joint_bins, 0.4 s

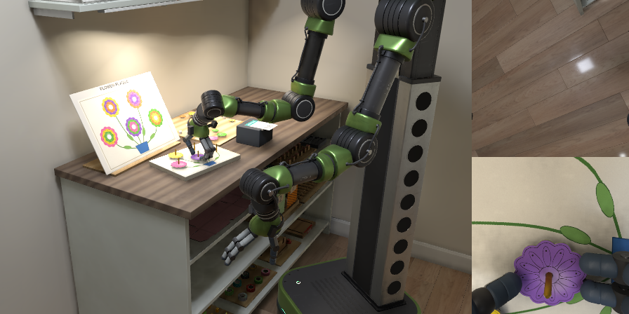R joints -4 6 98 -38 -87 -116, 535 -262 826, 1 -3 -100, -44 90 -3, 42, tips 0 -30 129, 12 29 130, -12 29 130. L joints 16 18 73 2 -114 -15, 566 326 765, 32 -11 -94, -95 -7 -31, 126, tips 0 75 145, 12 -74 147, -12 -74 147. Torso joints 628. Base. Camera 1011 1373 1538, -33 -86 -39, -94 35 1

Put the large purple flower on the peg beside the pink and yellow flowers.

128 129 136 127 121 124 95 128 124 128 128 131 128 128 131 128 128 128 128 128 128 128 255 128 128 128 128 128 128 128 128 128 128 128 128 128
